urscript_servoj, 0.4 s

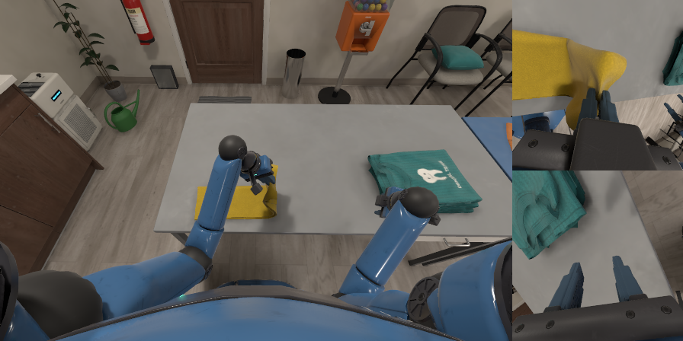R joints 36 -4 131 4 -102 -104, 398 -430 910, 37 -20 -91, -85 31 -42, 44. L joints -22 15 113 26 -108 36, 476 -48 951, 10 -49 -86, -1 -87 49, 8. Torso joints 651. Base. Head 0 56. Camera 101 0 1565, 56 0 -83, 0 -100 0
servoj([0.6283, -0.0617, 2.2787, 0.0623, -1.7842, -1.8152]) # right
rq_move(136) # right
servoj([-0.3921, 0.2679, 1.9749, 0.4531, -1.8918, 0.6344]) # left
rq_move(232) # left
set_torso([0.651])
set_base([0.000, 0.000, 0.0000])
set_head([0.0004, 0.9769])

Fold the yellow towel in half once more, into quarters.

servoj([-0.2815, 0.2079, 2.0516, 0.5415, -1.8849, 0.5665]) # left
rq_move(242) # left
set_base([0.000, 0.000, 0.0002])
set_head([-0.0015, 0.9782])
